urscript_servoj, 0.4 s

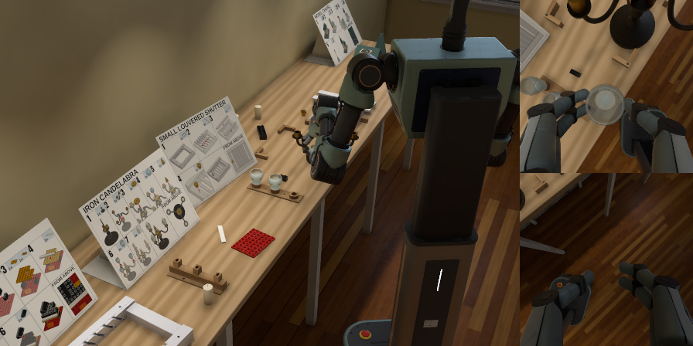R joints 3 -6 126 -5 -108 67, 465 -216 279, 35 2 -94, 32 -94 10, 35, tips 0 -26 146, 12 26 147, -12 25 146. L joints -12 18 120 11 -89 95, 419 312 173, 31 7 -95, -3 -100 -8, 46, tips 0 32 145, 12 -32 146, -12 -31 146. Torso joints 871. Base. Camera -1676 670 1424, 84 -6 -54, -7 -100 0
servoj([0.0536, -0.1018, 2.2034, -0.0800, -1.8930, 1.1737]) # right
rq_move(185) # right
set_thumb([0.000, -0.026, 0.146]) # right
set_index([0.012, 0.026, 0.147]) # right
set_middle([-0.012, 0.025, 0.146]) # right
servoj([-0.2089, 0.3094, 2.0865, 0.1985, -1.5514, 1.6650]) # left
rq_move(163) # left
set_thumb([0.000, 0.032, 0.145]) # left
set_index([0.012, -0.032, 0.146]) # left
set_middle([-0.012, -0.031, 0.146]) # left
set_torso([0.871])
set_base([0.000, 0.000, 0.0000])

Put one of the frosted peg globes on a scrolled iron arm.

servoj([0.0525, -0.1009, 2.2047, -0.0783, -1.8932, 1.1744]) # right
set_index([0.012, 0.026, 0.146]) # right
servoj([-0.0026, 0.0254, 2.0783, 0.0325, -1.7255, 1.0670]) # left
rq_move(192) # left
set_thumb([0.000, 0.019, 0.143]) # left
set_index([0.012, -0.022, 0.145]) # left
set_middle([-0.012, -0.022, 0.144]) # left
set_base([0.000, 0.000, -0.0001])
